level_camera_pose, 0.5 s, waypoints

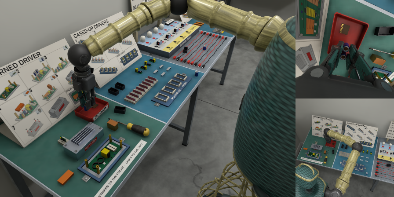R -247 653 782, 0 100 0, 88 0 -48, 19. Base. Camera 726, 2 62 78, 100 -3 0
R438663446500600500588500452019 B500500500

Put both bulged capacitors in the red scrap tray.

R438672446500600500588500452013
